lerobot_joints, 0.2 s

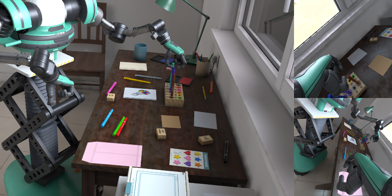R joints 55 85 -53 119 119 -75 -73, 349 -259 199, 0 -1 -100, -17 99 -1, 14, tips 18 26 107, 17 67 108, 7 43 74, -10 40 66, -22 39 59. L joints 19 54 -4 115 39 -77 37, 521 350 193, 9 -5 -99, -97 -22 -7, 10, tips 18 -29 106, 18 -65 108, 7 -44 74, -10 -40 66, -21 -39 60. Torso joints 261. Base. Camera 1144 -1043 780, -43 79 -44, 86 51 8
{"right_j1.pos": 54.9, "right_j2.pos": 84.9, "right_j3.pos": -53.4, "right_j4.pos": 118.7, "right_j5.pos": 119.5, "right_j6.pos": -74.6, "right_j7.pos": -72.5, "right_grip.pos": 15, "right_thumb_x.pos": 17.6, "right_thumb_y.pos": 26.0, "right_thumb_z.pos": 106.8, "right_index_x.pos": 17.2, "right_index_y.pos": 67.3, "right_index_z.pos": 107.9, "right_middle_x.pos": 6.6, "right_middle_y.pos": 43.5, "right_middle_z.pos": 74.3, "right_ring_x.pos": -10.1, "right_ring_y.pos": 40.4, "right_ring_z.pos": 65.7, "right_little_x.pos": -21.8, "right_little_y.pos": 38.8, "right_little_z.pos": 59.1, "left_j1.pos": 18.7, "left_j2.pos": 53.7, "left_j3.pos": -4.5, "left_j4.pos": 114.8, "left_j5.pos": 38.9, "left_j6.pos": -76.8, "left_j7.pos": 36.5, "left_grip.pos": 11, "left_thumb_x.pos": 17.6, "left_thumb_y.pos": -28.9, "left_thumb_z.pos": 106.3, "left_index_x.pos": 17.5, "left_index_y.pos": -64.6, "left_index_z.pos": 107.9, "left_middle_x.pos": 6.5, "left_middle_y.pos": -43.8, "left_middle_z.pos": 73.9, "left_ring_x.pos": -10.1, "left_ring_y.pos": -40.4, "left_ring_z.pos": 65.9, "left_little_x.pos": -21.1, "left_little_y.pos": -39.4, "left_little_z.pos": 59.6, "t1.pos": 261.0, "forward.pos": 0.0, "left.pos": 0.0, "turn_left.pos": 0.0}

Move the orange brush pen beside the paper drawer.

{"right_j1.pos": 54.9, "right_j2.pos": 84.9, "right_j3.pos": -53.4, "right_j4.pos": 118.7, "right_j5.pos": 119.5, "right_j6.pos": -74.6, "right_j7.pos": -72.5, "right_grip.pos": 15, "right_thumb_x.pos": 17.6, "right_thumb_y.pos": 26.1, "right_thumb_z.pos": 106.8, "right_index_x.pos": 17.1, "right_index_y.pos": 66.8, "right_index_z.pos": 107.8, "right_middle_x.pos": 6.6, "right_middle_y.pos": 43.5, "right_middle_z.pos": 73.7, "right_ring_x.pos": -10.2, "right_ring_y.pos": 40.5, "right_ring_z.pos": 65.4, "right_little_x.pos": -21.2, "right_little_y.pos": 39.0, "right_little_z.pos": 58.9, "left_j1.pos": 19.4, "left_j2.pos": 53.8, "left_j3.pos": -4.4, "left_j4.pos": 114.9, "left_j5.pos": 39.4, "left_j6.pos": -77.7, "left_j7.pos": 36.5, "left_grip.pos": 11, "left_thumb_x.pos": 17.5, "left_thumb_y.pos": -28.5, "left_thumb_z.pos": 106.3, "left_index_x.pos": 17.6, "left_index_y.pos": -65.0, "left_index_z.pos": 107.8, "left_middle_x.pos": 6.5, "left_middle_y.pos": -44.0, "left_middle_z.pos": 74.1, "left_ring_x.pos": -10.2, "left_ring_y.pos": -40.4, "left_ring_z.pos": 65.8, "left_little_x.pos": -21.3, "left_little_y.pos": -39.4, "left_little_z.pos": 58.9, "t1.pos": 260.9, "forward.pos": -0.1, "left.pos": -0.1, "turn_left.pos": 0.0}
